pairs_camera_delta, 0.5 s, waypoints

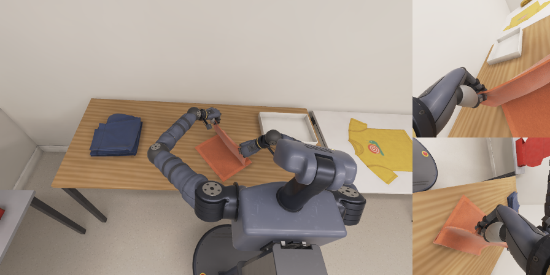R 215 86 1164, -4 14 99, -90 42 -10, 0, tips 13 48 123, 23 53 126, 3 46 123, -13 47 121, -28 49 109. L 64 -91 1280, 18 43 88, -79 60 -13, 0, tips 14 -38 125, 21 -52 126, 2 -49 125, -12 -47 121, -28 -49 109. Base. Camera 1152, 7 -60 -80

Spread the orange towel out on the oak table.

R: position x=-36 y=+39 z=+11 rotation rx=+2.9 ry=+6.5 rz=-6.0 thumb thumb_x=+7 thumb_y=+33 thumb_z=-20 index index_x=-5 index_y=-26 index_z=-12 middle middle_x=+2 middle_y=-6 middle_z=-4 ring ring_x=+0 ring_y=+0 ring_z=+0 little little_x=+0 little_y=+0 little_z=+0 | L: position x=-36 y=+38 z=+11 rotation rx=+4.8 ry=+5.6 rz=-3.6 grip=+1 thumb thumb_x=+7 thumb_y=-40 thumb_z=-22 index index_x=-3 index_y=+26 index_z=-12 middle middle_x=+3 middle_y=+10 middle_z=-6 little little_x=+0 little_y=+0 little_z=+0
